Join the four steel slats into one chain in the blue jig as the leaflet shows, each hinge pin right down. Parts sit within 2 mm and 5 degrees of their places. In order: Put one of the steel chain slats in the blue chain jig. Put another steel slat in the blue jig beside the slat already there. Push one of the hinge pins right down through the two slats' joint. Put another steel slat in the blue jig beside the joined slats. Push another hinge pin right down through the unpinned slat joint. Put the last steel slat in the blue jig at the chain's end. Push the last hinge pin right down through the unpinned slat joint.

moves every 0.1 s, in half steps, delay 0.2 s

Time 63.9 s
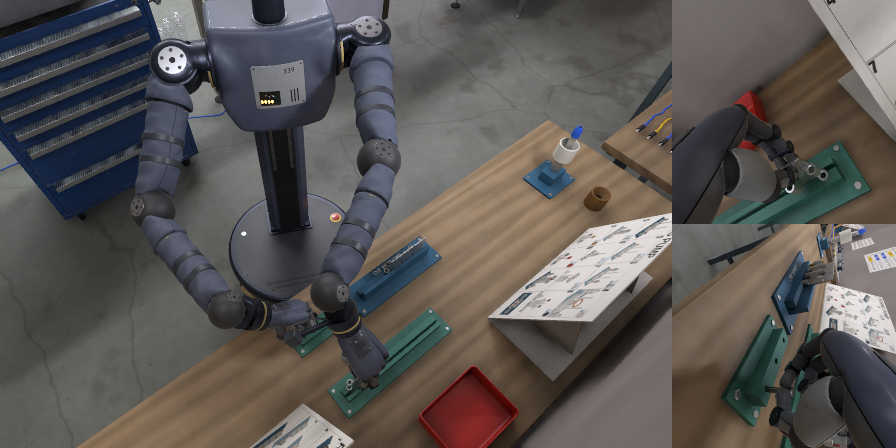C555 R485752347541584464575492566000t518537606i519554608m507544568r490541561l479540555e398712405 L513741321505600495438507578000t516460624i524447625m508447625r490460558l479461553e523684419

R498494501 L503446513
R500492500 L507444535e577476508
R501486502 L514454560m501510495r500499499l500499499e598482515
R501482502 L520476584e609496529
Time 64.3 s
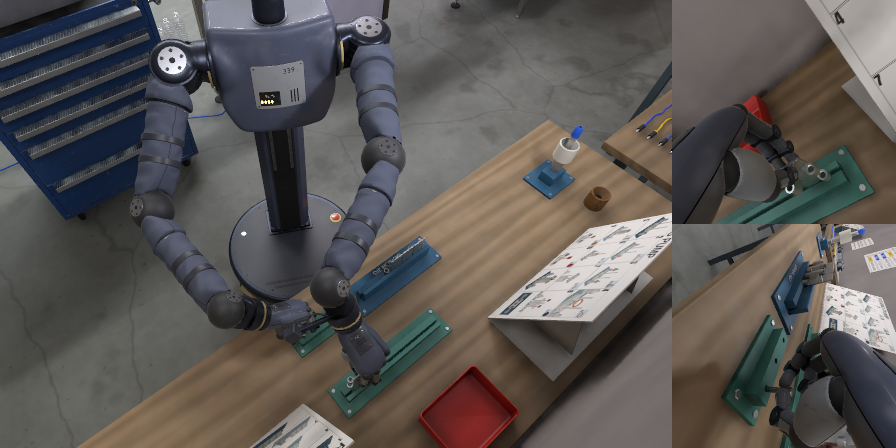C555 R484752347541584464575491566000t518537606i519554608m507544568r490541561l479540555e397712405 L513734322505600495438507578000t515460624i524446625m504448625r490459557l478459552e527682419

R501478502 L522494600e609506539
R501472502 L522502610e604504546
R500466500 L522502612
R499460498 L525500613
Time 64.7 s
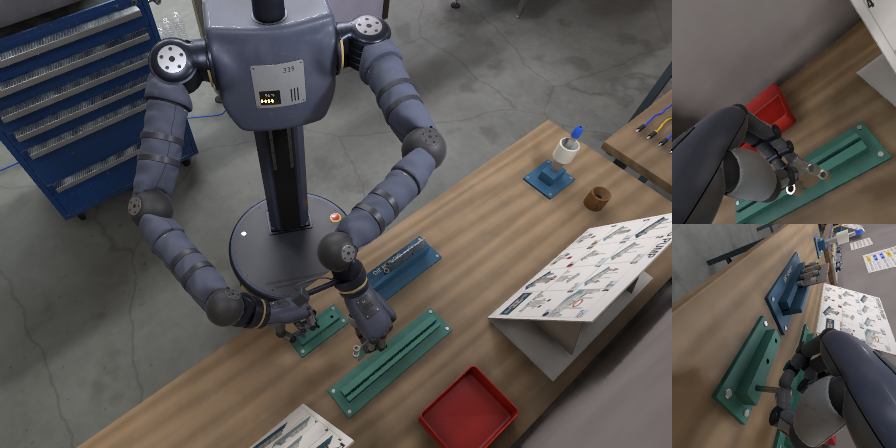C555 R484748347541584464575492566000t518537606i520553608m507544568r490541561l479540555e397710405 L517728338505600494438507578000t516460624i524446625m506448626r490458556l478458551e550680424

R498460501 L525502613
R498468501 L525504613e567506554
R500476500 L521502608e562500553
R500486500 L517502590e548500546
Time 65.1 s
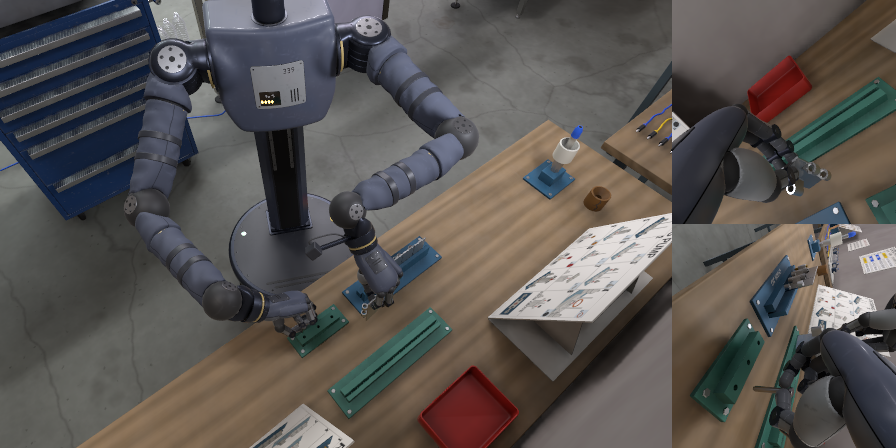C555 R484740347541584464575492566000t518537606i520553608m507544568r490541561l479540555e396708403 L522729362505600494438507578000t516460624i524446625m506448626r490458556l478458551e568682435

L513502566e534500534
L507502535
hold
R500500500 L498500501501502502500t500480491r500499499
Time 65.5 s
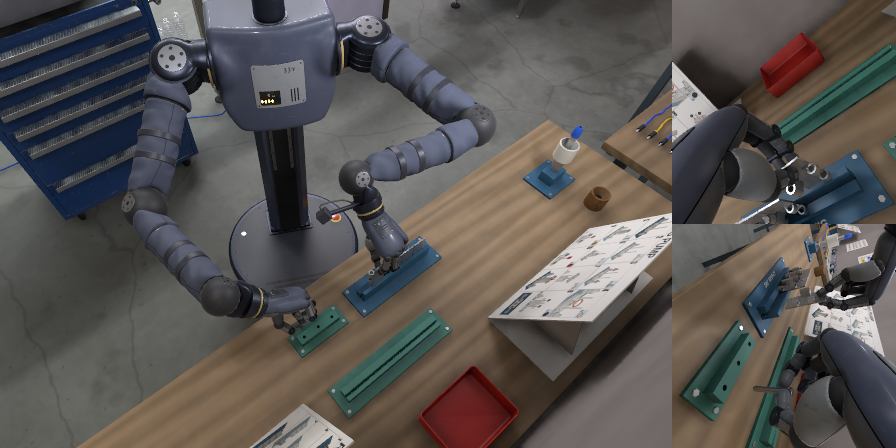C555 R484737347541584464575492566000t518537606i520553608m507544568r490541561l479540555e396706403 L526729381504600494438507578000t516460624i524446625m506448626r490458556l478458551e578682444

hold
hold
hold
L500500500
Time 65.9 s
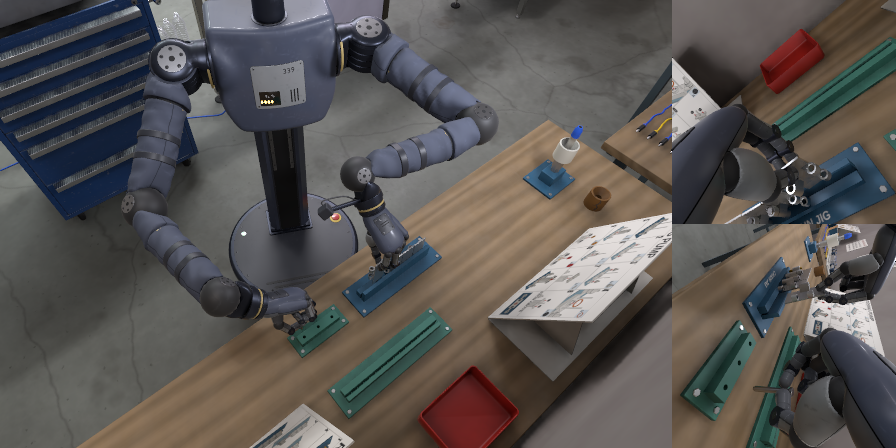C555 R484737347541584464575491566000t518537606i520553608m507544568r490541561l479540555e396706403 L526729382504600495438506579000t516460624i524446625m506448626r490457556l478458551e579682445

L500508500502508499500
L501518502503516498500
L503524500503514498500
L504524499
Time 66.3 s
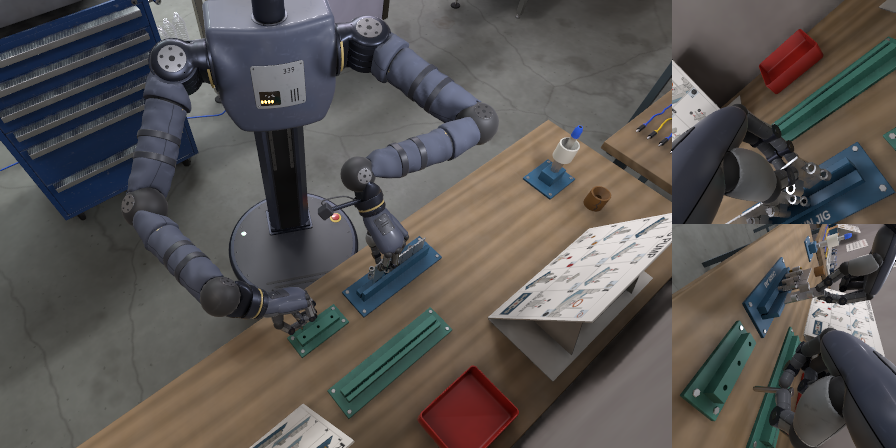C555 R484737347541584464575491566000t518537606i520553608m507544568r490541561l479540555e396706403 L526730382504600495440506580000t516460624i524446625m506448626r490457556l478458551e580682446

L503528500
L501532502
L500530503
L501524504
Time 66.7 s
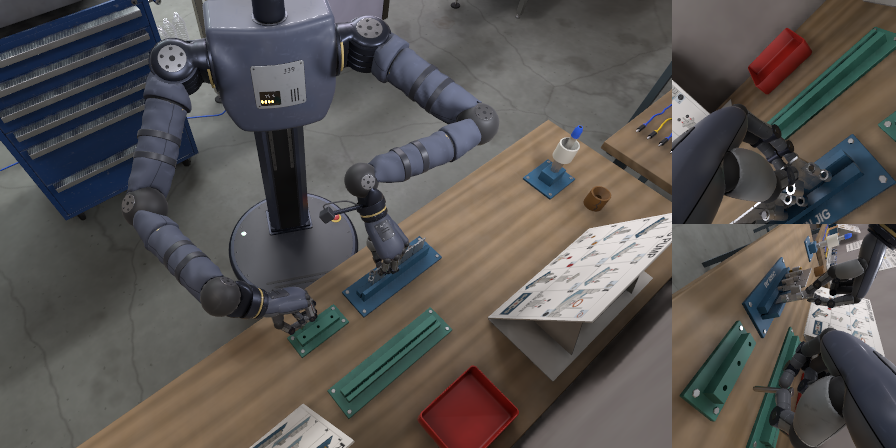C555 R484737347541584464575492566000t518537606i520553608m507544568r490541561l479540555e396706403 L527736382505600497445506584000t516460624i524446625m506448626r490457556l478458551e581685447

L506514508
L511502511
L514500512t499481492i498509496
L513500510
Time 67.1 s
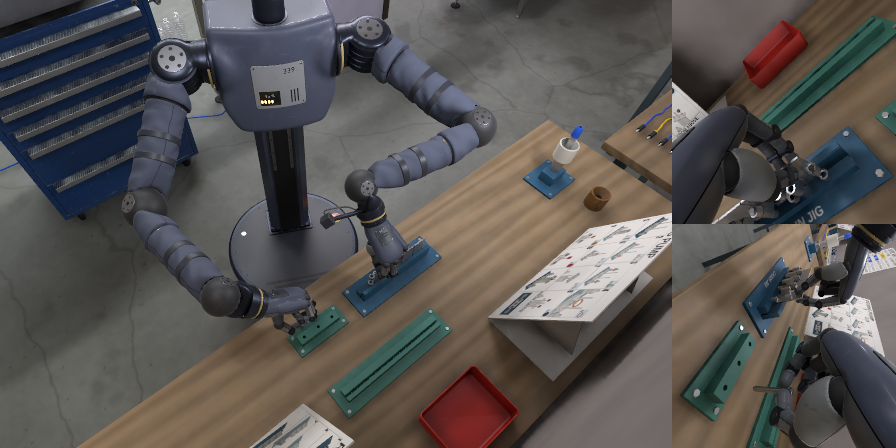C555 R484737347541584464575491566000t518537606i520553608m507544568r490541561l479540555e396706403 L528741383505600496445506584000t516460624i524446625m506448626r490457556l478458551e581687448

L508500507
L504500502
hold
hold
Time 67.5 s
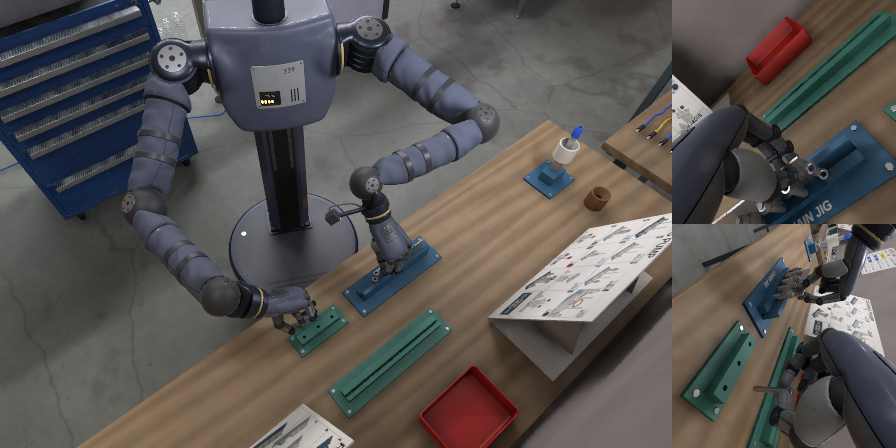C555 R484737347541584464575492566000t518537606i520553608m507544568r490541561l479540555e396706403 L530741385505600496445506584000t515460624i524446625m506448626r490457556l478458551e583687451

hold
R515496516499498498500 Lt499490496i499505498m500505497
R533490533496498495500 Lt499500500i500501500m500501500
R552484551495496494500 Lt500501500i500498500m500498500
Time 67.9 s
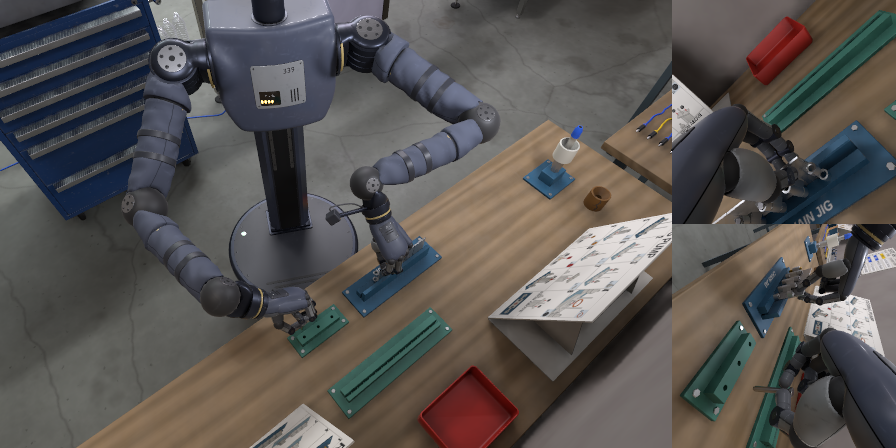C555 R485737347541584464574491566000t518537606i520553608m507544568r490541561l479540555e396706403 L530741385505600496445506584000t515460624i524446625m506448626r490457556l478458551e583687451

R563480565494494492500e507508502 L501492502t500502500i500497500m500497500
R570480570494492492500 L504470502500500503500t500503500i500496500m500496500e508480504
R569480568494494492500 L514450502499500506500t500506500i500493500m500491500r500501502l500501501e515472513
R571484569495494494500 L542458508499498518500t500506500i500495501r500502506l501502505e538478552
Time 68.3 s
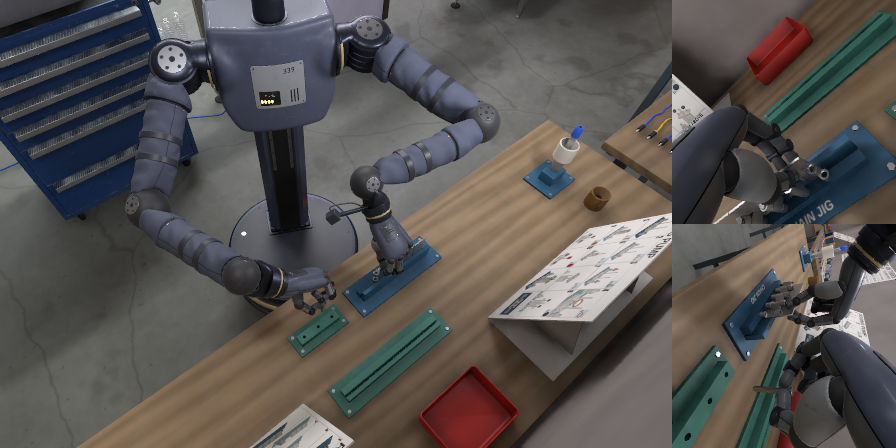C555 R497734359547580463572491569000t518537606i520553608m507544568r490541561l479540555e396709404 L531739385505600497445505584003t515463624i524444625m506446626r490457556l478458551e583687451

R573488570495494494500 L571482513498498530500t500504500r500501504l500501504e556486591
R577490569496496495500 L588498515496498536500r500503504l501502504e559486611
R580494567498498497500 L591504515496498536500r500501505l500501504
R579498562 L587504514496498536500m500500499l501501504
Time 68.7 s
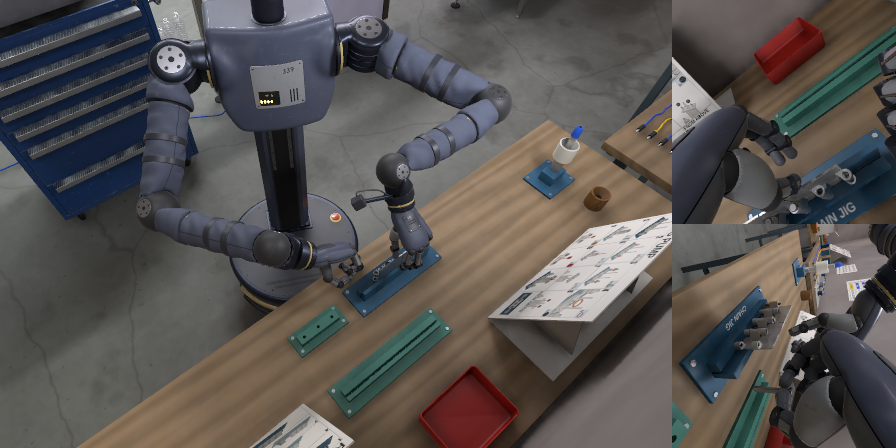C555 R512730374552576462568490573000t518537606i520553608m507544568r490541561l479540555e402710404 L540733387489599495444498583016t515468624i524438626m506437626r490459560l478460555e591682461

R575502561 L585506512496498536500
R562504550 L587506514496498536500i500499500r500500502
R544502537 L585506515496498536500l500500501
R523502520 L570504511496496531500r500500501
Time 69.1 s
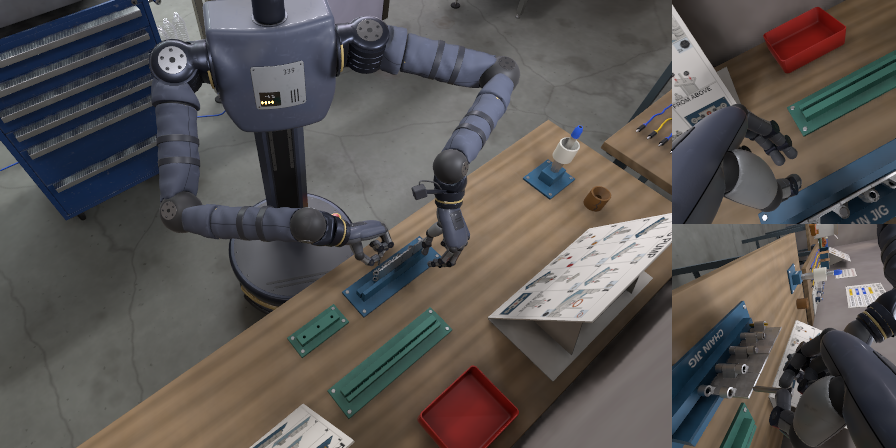C555 R529730387553576461568490573000t518537606i520553608m507544568r490541561l479540555e414712404 L558734389463592493445485582016t515469624i524438626m506437625r490460565l479461559e599680484

L551504506497498522500
R499500498500498497500 L525502503499500511500
hold
R498500501500500500500
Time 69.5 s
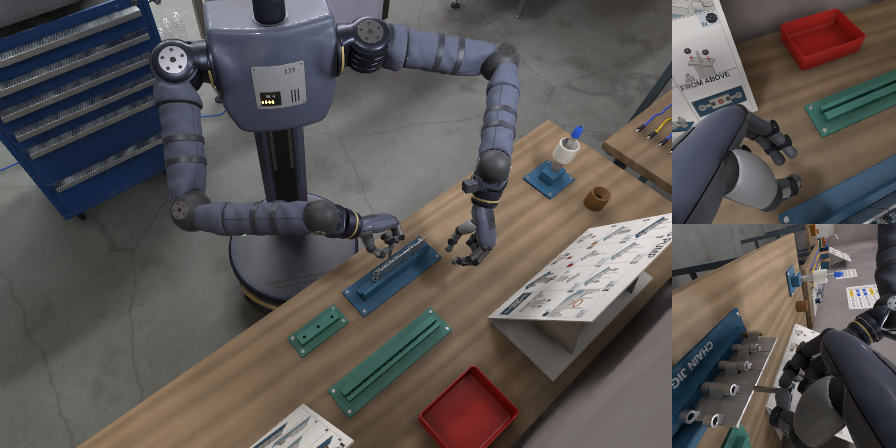C555 R534731391553576461567490573000t518537606i520553608m507544568r490541561l479540555e419713405 L572734391445583490448476582017t515469624i524437626m506437625r490460566l479461559e601678495

hold
hold
hold
hold
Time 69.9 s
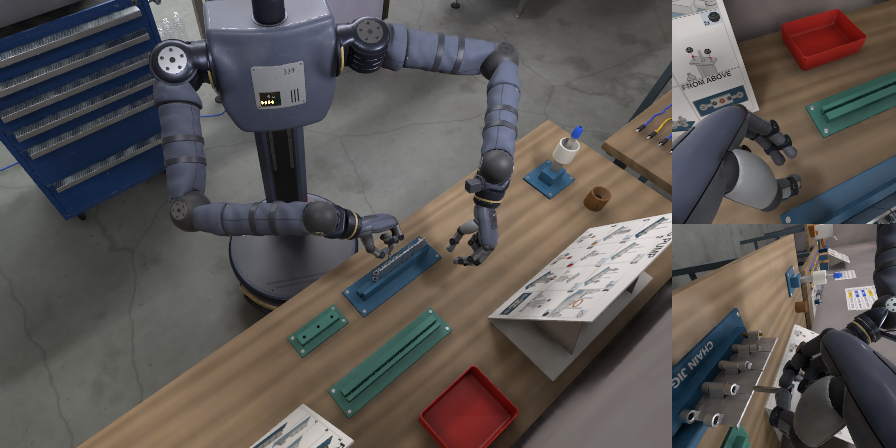C555 R534731391553575462567490573000t518537606i520553608m507544568r490541561l479540555e419713405 L572734392445583490448476582017t515469624i524437626m506437625r490460566l479461559e601678496

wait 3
R500512497 L497500500
R499524496
R499526496
R499522498
